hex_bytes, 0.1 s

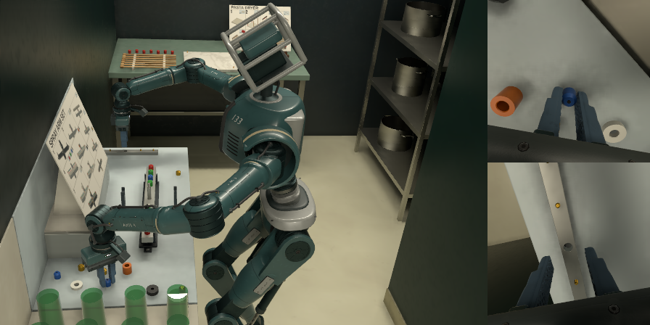R -411 984 1819, 1 100 0, 13 0 -99, 40. L -316 1026 1082, 1 100 0, -80 1 -60, 16. Base. Camera 1043, 3 50 87, 100 -6 0

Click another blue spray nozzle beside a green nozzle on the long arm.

800800800800800800A1D7F87EE7E5800800800FFF800800800
